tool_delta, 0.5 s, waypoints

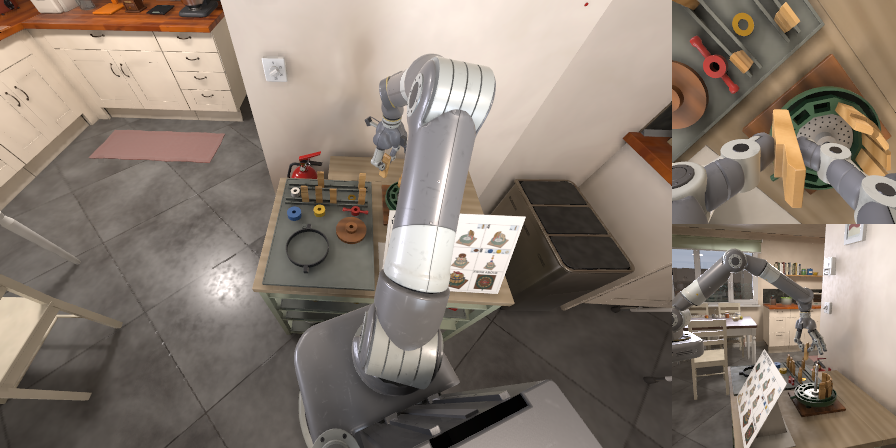R 184 655 746, 5 100 6, 73 -8 68, 9, tips 0 -17 175, 30 95 176, 0 16 178, -30 96 176. Base. Camera 908, 0 81 58, 100 0 0

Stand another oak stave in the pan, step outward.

R425521588501497533491t500518492i500499501m500473487r500499501 B500500500
